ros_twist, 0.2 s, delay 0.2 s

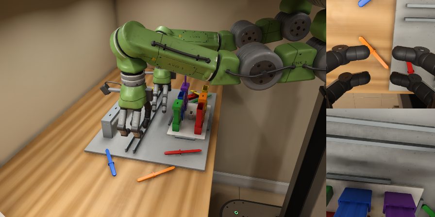R 522 -40 55, -1 4 -100, 12 -99 -4, 126, tips 18 -101 127, 18 102 129, -18 102 129, -18 -102 129. L 513 299 138, 0 0 -100, -1 -100 0, 24, tips 18 20 131, 18 -20 130, -18 -20 130, -18 20 131. Base. Camera 297 865 549, 21 -85 -49, -97 -24 0

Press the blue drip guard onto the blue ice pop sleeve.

right_twist: {linear: {x: 0.064, y: -0.163, z: 0.032}, angular: {x: 0.14, y: 0.05, z: 0.58}}
right_gripper: {position: 0.126}
right_thumb: {thumb_x: 0.000, thumb_y: 0.000, thumb_z: 0.000}
right_index: {index_x: 0.000, index_y: 0.000, index_z: 0.000}
right_middle: {middle_x: 0.000, middle_y: 0.000, middle_z: 0.000}
right_ring: {ring_x: 0.000, ring_y: 0.000, ring_z: 0.000}
left_twist: {linear: {x: 0.000, y: 0.000, z: 0.000}, angular: {x: 0.00, y: 0.00, z: 0.00}}
left_gripper: {position: 0.024}
left_thumb: {thumb_x: 0.000, thumb_y: 0.000, thumb_z: 0.000}
left_index: {index_x: 0.000, index_y: 0.000, index_z: 0.000}
left_middle: {middle_x: 0.000, middle_y: 0.000, middle_z: 0.000}
left_ring: {ring_x: 0.000, ring_y: 0.000, ring_z: 0.000}
cmd_vel: {linear: {x: 0.000, y: 0.000}, angular: {z: 0.00}}
